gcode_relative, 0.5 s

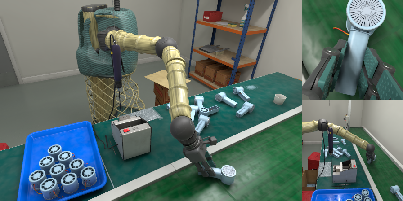R 810 -873 38, 53 9 -84, 0 -99 -11, 28. Camera 721 -1447 672, -22 82 -52, 96 28 2

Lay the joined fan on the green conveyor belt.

G91 G1 X-0.4 Y-0.2 Z-1.4 A0.0 B0.0 C0.0 S15.2
